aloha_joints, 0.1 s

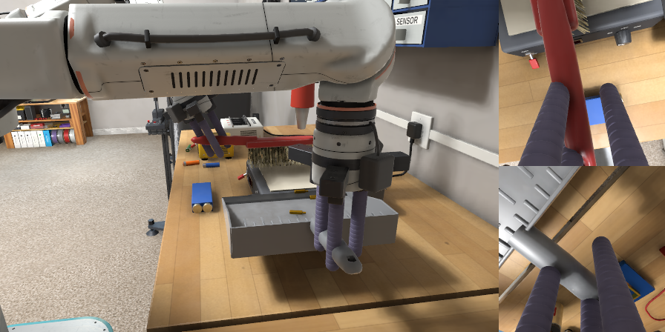R joints 88 44 95 47 49 110 57, 755 -497 106, 0 -3 -100, 100 0 0, 34. L joints 117 3 60 93 -71 -70 110, 631 -110 129, 43 -1 -90, 0 -100 1, 34. Torso joints 762. Camera 597 -852 357, 13 93 -34, 99 -14 -1
[2.038, 0.057, 1.052, 1.631, -1.242, -1.225, 1.911, 0.29, 1.528, 0.771, 1.651, 0.827, 0.858, 1.928, 1.001, 0.29, 0.762]

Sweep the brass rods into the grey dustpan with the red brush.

[2.063, 0.161, 1.024, 1.732, -1.287, -1.206, 1.908, 0.21, 1.529, 0.774, 1.651, 0.828, 0.859, 1.928, 0.999, 0.21, 0.761]
